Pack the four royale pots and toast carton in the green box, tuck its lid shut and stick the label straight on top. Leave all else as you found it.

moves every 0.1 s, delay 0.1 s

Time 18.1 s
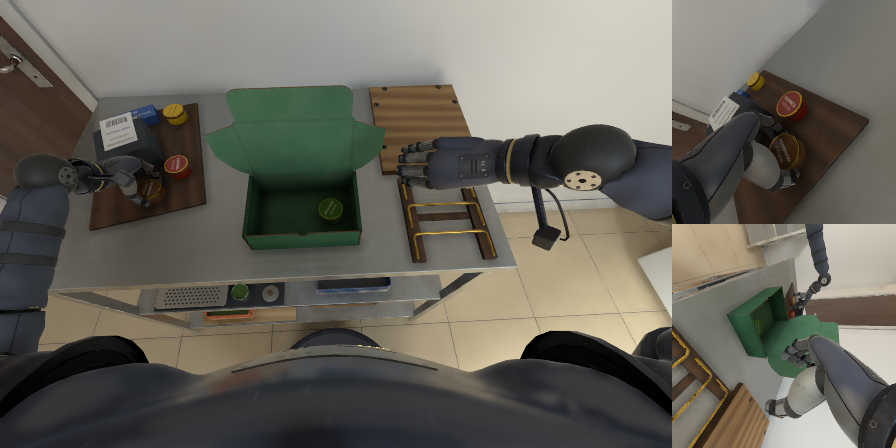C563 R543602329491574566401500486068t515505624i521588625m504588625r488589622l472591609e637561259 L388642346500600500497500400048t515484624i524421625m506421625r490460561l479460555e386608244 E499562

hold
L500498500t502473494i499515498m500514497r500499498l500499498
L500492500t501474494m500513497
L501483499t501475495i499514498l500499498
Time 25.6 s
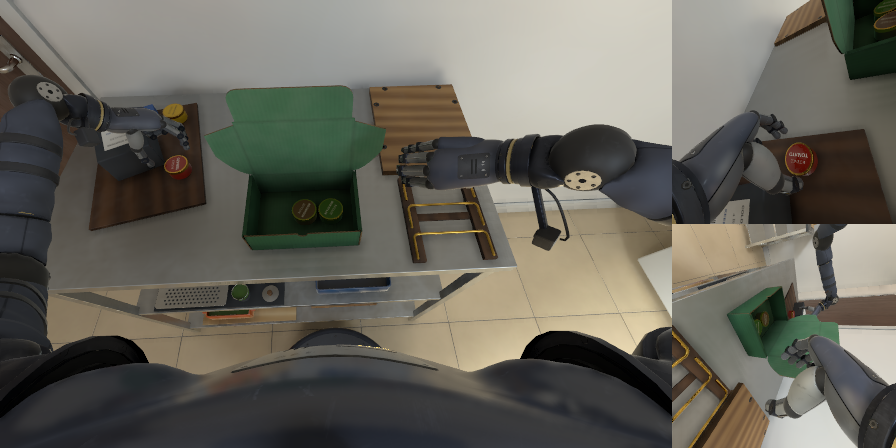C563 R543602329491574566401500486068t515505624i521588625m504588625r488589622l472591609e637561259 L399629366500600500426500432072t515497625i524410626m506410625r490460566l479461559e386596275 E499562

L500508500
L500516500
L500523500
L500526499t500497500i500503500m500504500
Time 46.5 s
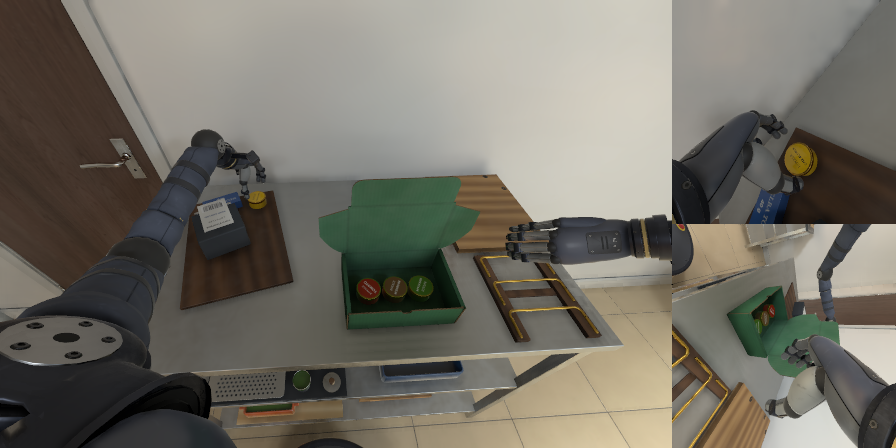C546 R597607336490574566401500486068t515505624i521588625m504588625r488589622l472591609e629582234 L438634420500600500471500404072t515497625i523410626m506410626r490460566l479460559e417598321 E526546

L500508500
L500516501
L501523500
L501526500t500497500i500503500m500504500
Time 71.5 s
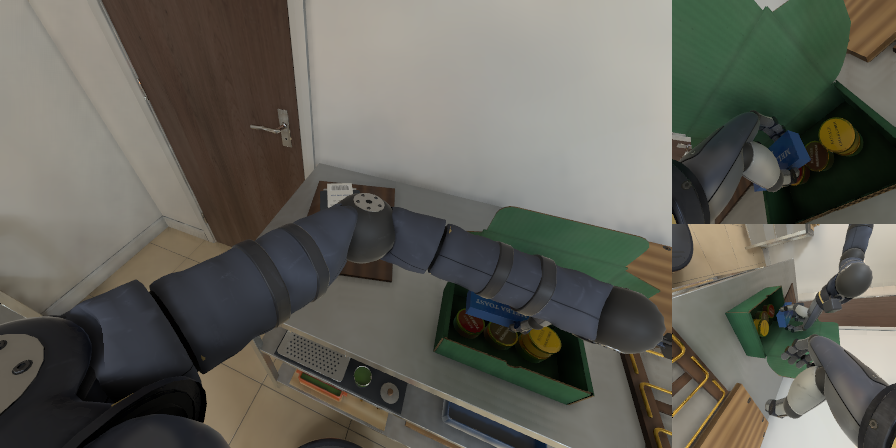C546 R640606287518574564404500527068t515505624i521588625m504588625r488589622l472591609e630549181 L585626315484598506464500407044t515483624i523424625m506424625r490457556l478458551e508570316 E523546

E394500
E402500
E428500
hold
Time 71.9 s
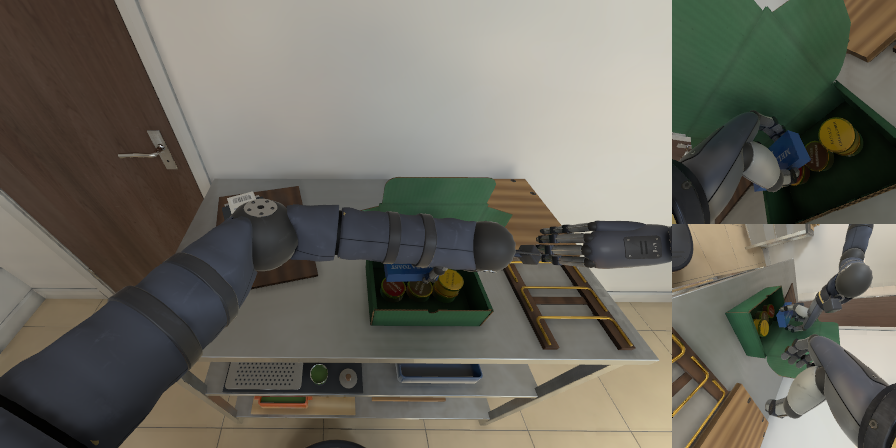C546 R605606339490574566401500485068t515505624i521588625m504588625r488589622l472591609e639549238 L543626342483598499506500400044t515483624i523424625m506424625r490457556l478458551e472570311 E499546

hold
hold
hold
hold
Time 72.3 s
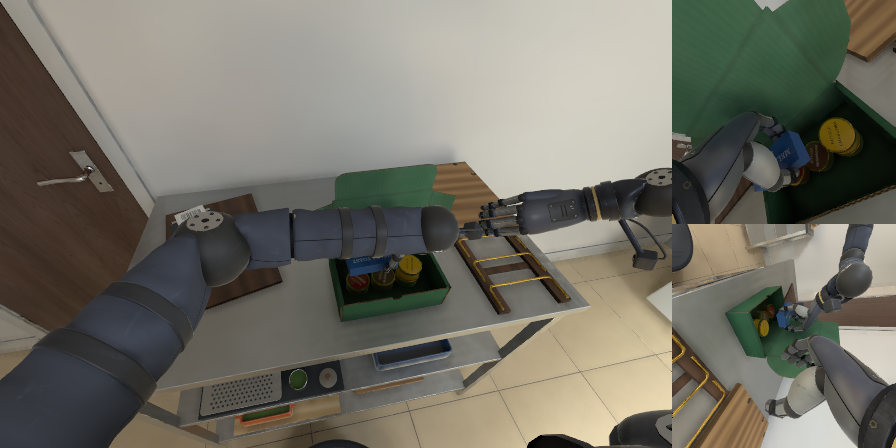C546 R589606352481574564404500472068t515505624i521588625m504588625r488589622l472591609e637549257 L528626347483598496519500402044t515483624i523424625m506424625r490457556l478458551e462570306 E491546

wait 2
L501506499e501509498
L502513499500501500500e502518496
L502521499e502522494
L502525499e503525492
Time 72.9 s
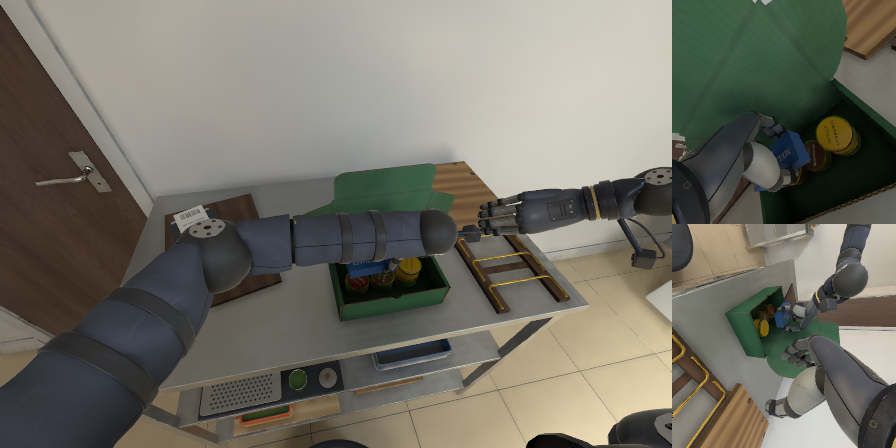C546 R589606352481574564404500472068t515505624i521588625m504588625r488589622l472591609e637549257 L528629347483598496519500402044t515483624i523424625m506424625r490457556l478458551e462574306 E491546

L501523499e503520493
L500518499
L500512500
L500507500t500484497i500508499m500508498e500507497
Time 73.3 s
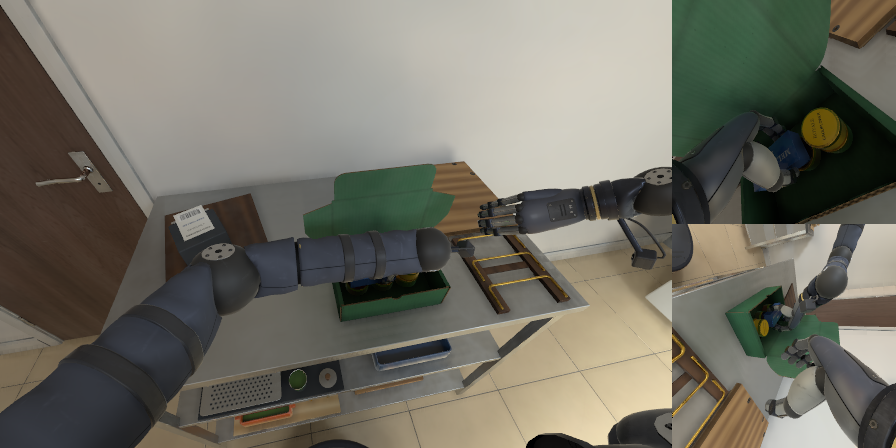C546 R589606352481574564404500472068t515505624i521588625m504588625r488589622l472591609e637549257 L528639346483598496519500402044t515483624i523424625m506424625r490457556l478458551e463582303 E491546

Lt500494500i500503500m500503500e499507497
Lt500501500i500499500m500499500
Lt500502500i500498500m500498500
Lt500502500i500497500m500497500
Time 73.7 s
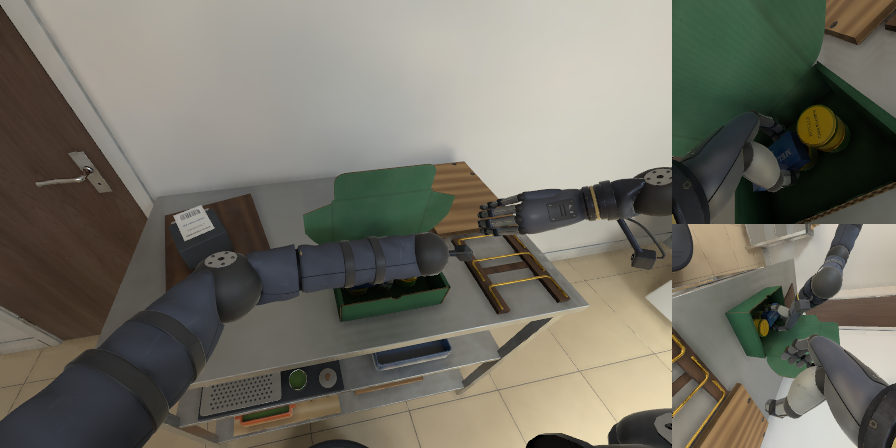C546 R589606352481574564404500472068t515505624i521588625m504588625r488589622l472591609e637549257 L529641346483598496519500402048t515485625i524422625m506422625r490457556l478458551e463585302 E491546

Lt500503500i500496500m500496500
Lt500507500i500494500m500494500r500500503l500502504
Lt500506500i500495500m500495500r500501504l500501503
Lt500503500r500502507l501502505
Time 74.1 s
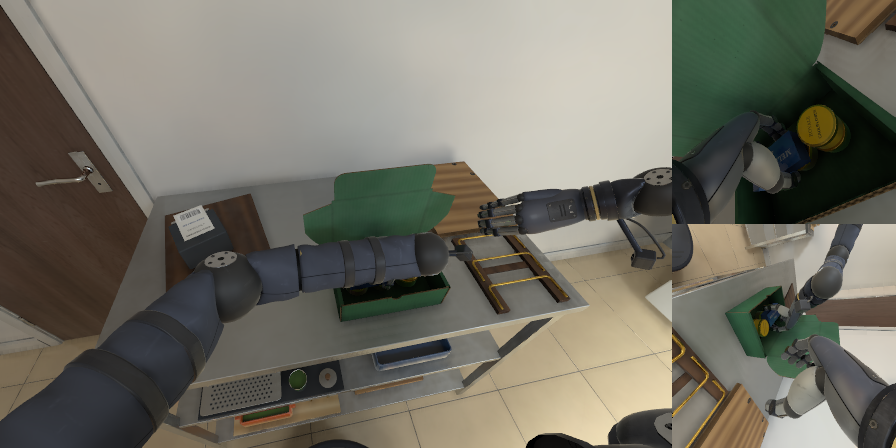C546 R589606352481574564404500472068t515505624i521588625m504588625r488589622l472591609e637549257 L529641346483598497519500402059t515490625i524417625m506417625r490458558l478460553e463585302 E491546

Lr500501504l500500503
Lr499499503l500500503
Lr500500502l500500502
Lr500500502
Ll501500501
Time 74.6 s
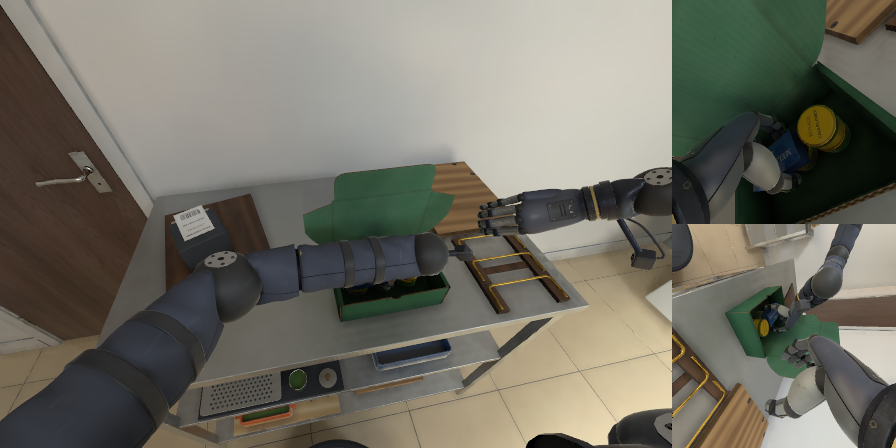C546 R589606352481574564404500472068t515505624i521588625m504588625r488589622l472591609e637549257 L529641346483598497519500402062t515492625i524415625m506415625r490459564l478460558e463585302 E491546

Lr500501501l501500501
L500498500r500501501
L499491499501500497500r500501501l500501501
L498481498501501494500
L496469496502503491500
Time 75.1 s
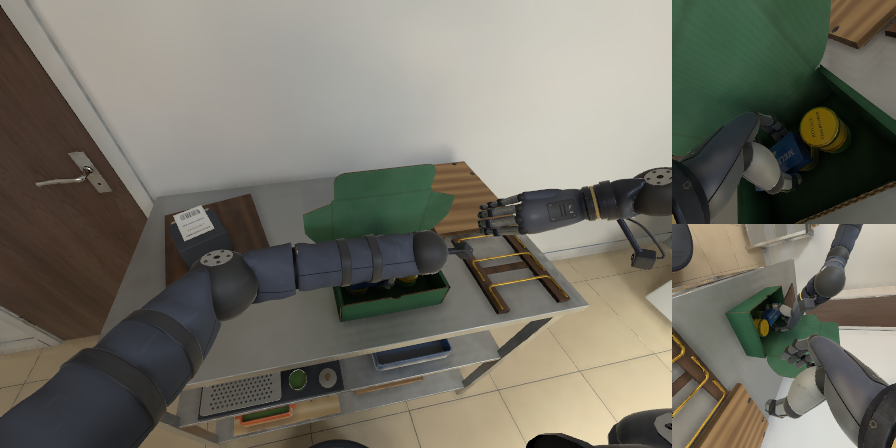C546 R589606352481574564404500472068t515505624i521588625m504588625r488589622l472591609e637549257 L528638346486599497518500402062t515492625i524415625m506415625r490460566l479461559e462585302 E491546

L492461494502507490500
L485463490501516495500e461485509
L480469487501524501500e457480508
L477474487502526504500
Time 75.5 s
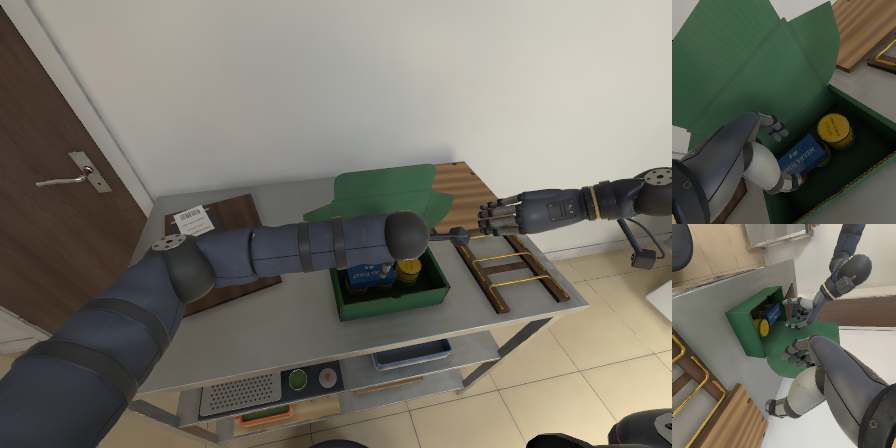C546 R589606352481574564404500472068t515505624i521588625m504588625r488589622l472591609e637549257 L524623343495600502500502400062t515492625i524415625m506415625r490460566l479461560e448580306 E491546

R498498501500498500500 L477478487502527506500
R490487505501489500500 L477480487502527506500
R482476511501480501500 L478481488502527506500
R477470515501475501500 L478482491503527506500
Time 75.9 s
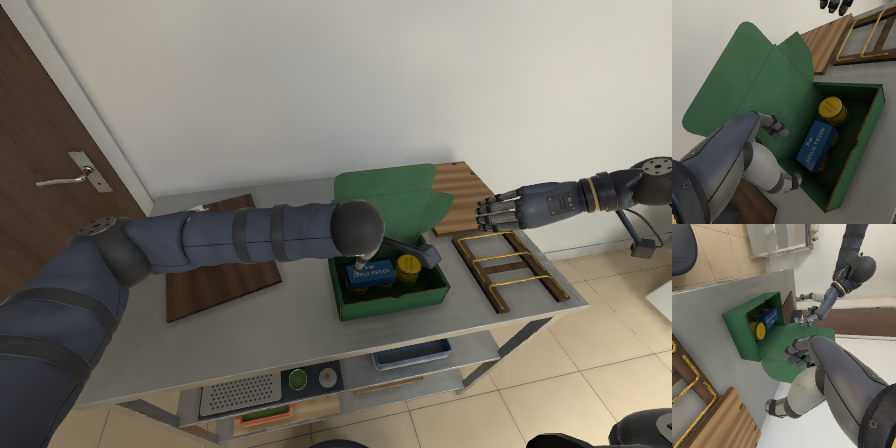C546 R586602354473574562408500461068t515505624i521588625m504588625r488589622l472591609e637552260 L514612337489599509460504409062t515492625i524415625m506415625r490460566l479461560e430573307 E491546

R475470516501473500500 L479483494504526505500
R478474513501478500500 L480484496506526505500
R484481509501484500500 L481484497508526505500e465485488
R492489504501491500500 L482485498509526504500e466486486
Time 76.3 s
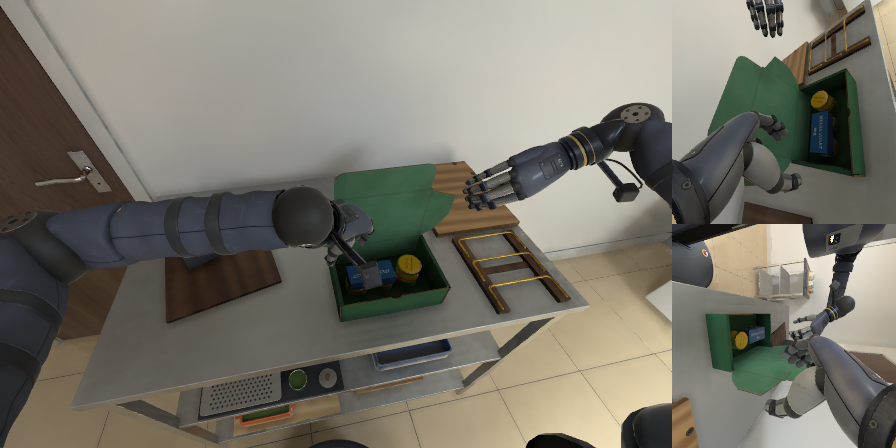C546 R576590359452572550428500431068t515505624i521588625m504588625r488589622l472591609e630568278 L505605335487597522426506433062t515492625i524415625m506415625r490460566l479461560e414566303 E491546

R497496500 L482486500509526504500e469487485
L483488502510525503500e469489483
L483488504511525502500e470491481
L483489506511525503500
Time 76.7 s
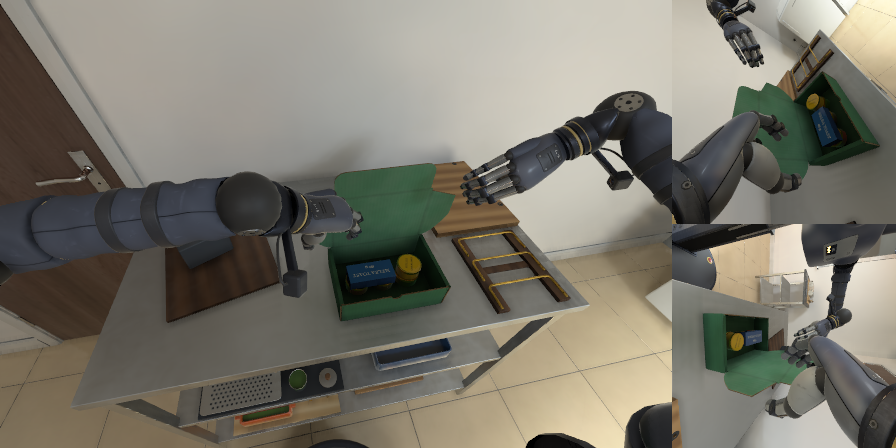C546 R574588360450572548431500427068t515505624i521588625m504588625r488589622l472591609e627570284 L497598337495591541406509468062t515492625i524415625m506415625r490460566l479461560e400560297 E491546

L483490506512525503500
L483490507512525502500
L483489507512525502500
L483489508512525502500
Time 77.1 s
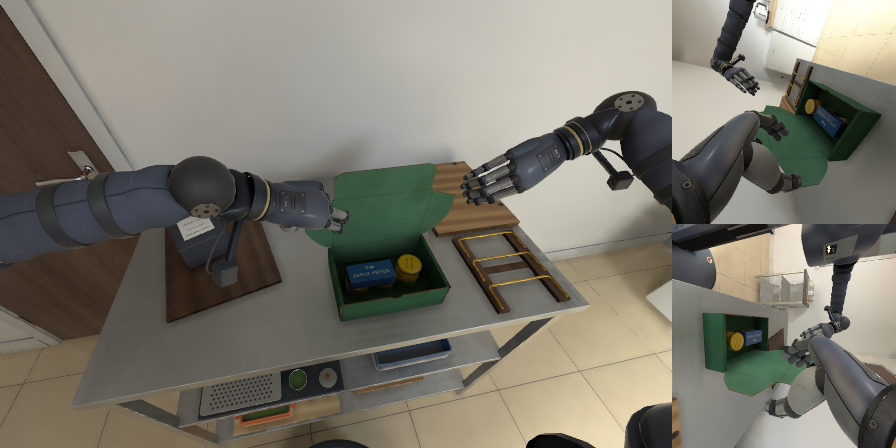C546 R574588360450572548431500427068t515505624i521588625m504588625r488589622l472591609e627570283 L491593340510582556401508507062t515492625i524415625m506415625r490460566l479461560e389557288 E491546

L484490508512524502500
L487493506510520502500
L491495504507514501500
L496497502503508501500
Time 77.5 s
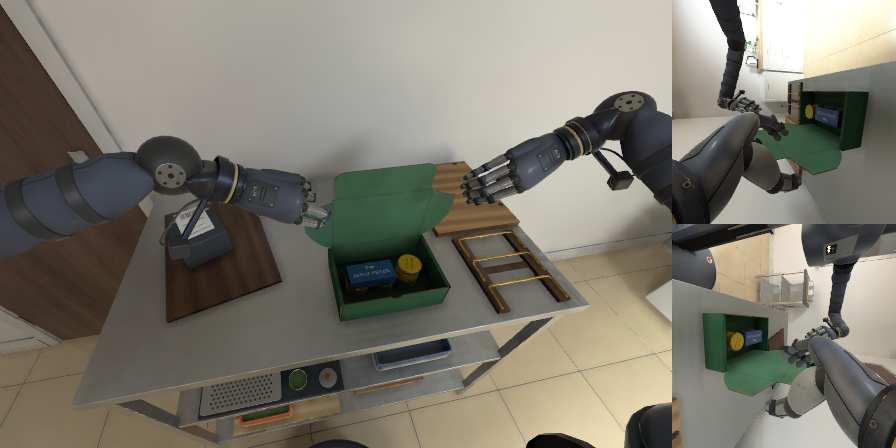C546 R574588360450572548431500427068t515505624i521588625m504588625r488589622l472591609e627570283 L485589343528573563408501539062t515492625i524415625m506415625r490460566l479461560e384558283 E491546

hold
L501500500500500500500
L500500500
hold
Lt500502500i500497500m500498500r500500501
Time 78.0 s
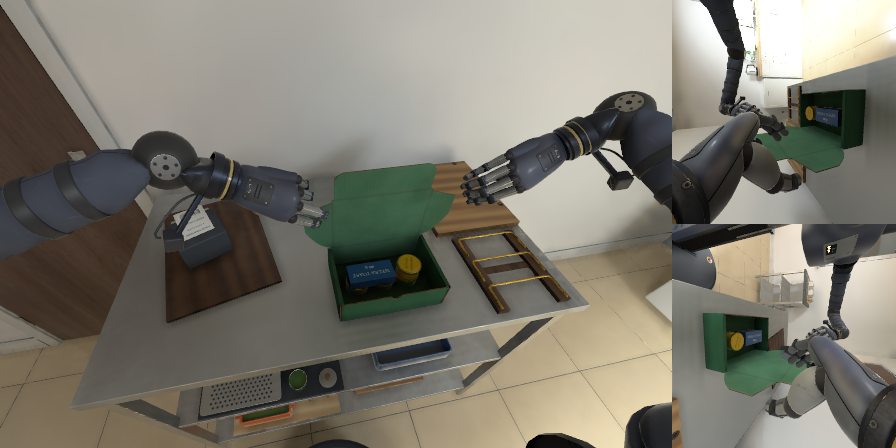C546 R574588360450572548431500427068t515505624i521588625m504588625r488589622l472591609e627570283 L484588343530572563410500543062t515492625i524415625m506415625r490460566l479461560e384560283 E491546

Lt500508501i499490501m500493501r499501514l501501504
Lt500515500i498484500m499486501r498489539l501499526
Lt501517499i498485499m498483500r496459552l497476546
Lt501512498i498491498m498487499r498434537l492441538
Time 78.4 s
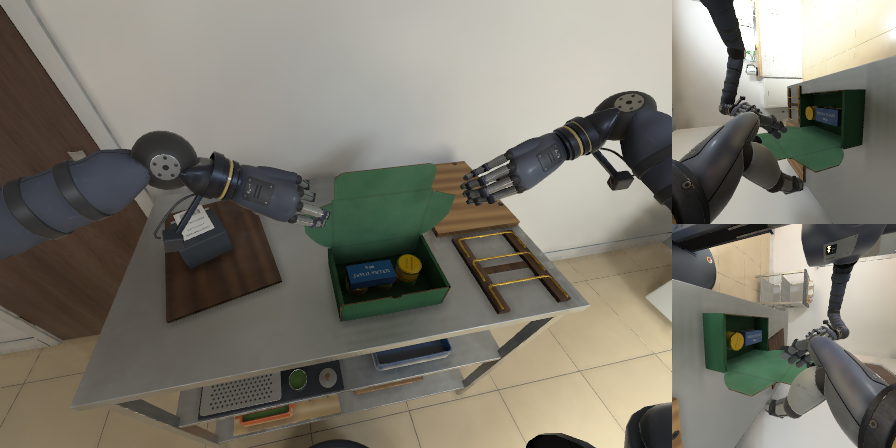C546 R574588360450572548431500427068t515505624i521588625m504588625r488589622l472591609e627570283 L484588343530572563410500543080t514501625i523404626m506407627r490461585l480464569e384560283 E491546

Li499496499r500452514l492439514
Lr501474499l497466496
Lr500491498l500488495
R499500500 Lt500496501i500506501m500504500r500502499l501504502
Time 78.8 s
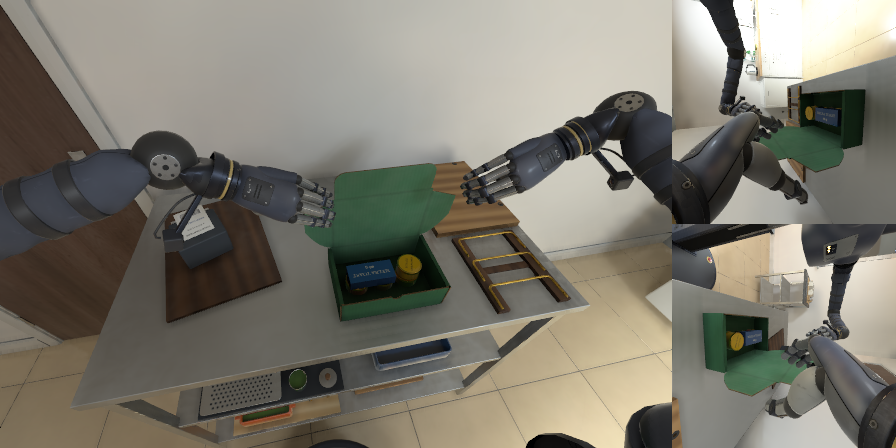C546 R574588360450572548431500427068t515505624i521588625m504588625r488589622l472591609e627570283 L484588343530572563410500543096t516512623i521395624m504394626r488399622l472402606e384560283 E491546

R496501501498498498500 L504501503498502501500t499487501i500515501m500511500r500512500l500505502
R491501503497497496500 L508501506496503503500t499484501i500514501m500511500r500512500l500504502
R485503507496496495500 L512502511494504504500i500505500m500511500r500505500l500504501
R481505509495495494500 L514504515493505503500t500495500i500503500m500505500r500505500
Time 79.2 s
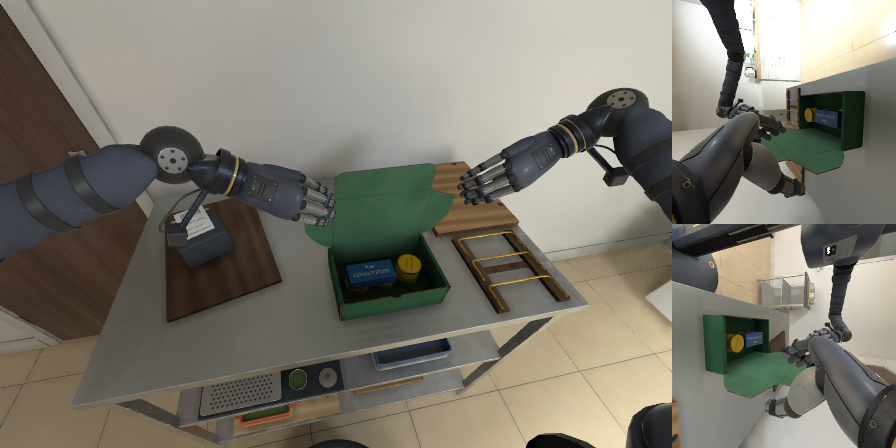C546 R572588361451574545433500426068t515505624i521588625m504588625r488589622l472591609e625571287 L486589345530574560411500545079t515500624i521408626m504404626r488406622l473408608e386560286 E491546

R480507511496496496500 L515506516495505502500m500505500
R481509511498498498500e486502517 L514508516t500494500m500500499e520500516
R483510510 L512510516499501501500t500499500i500501500m500502500
R485512509 L511512515t500501500
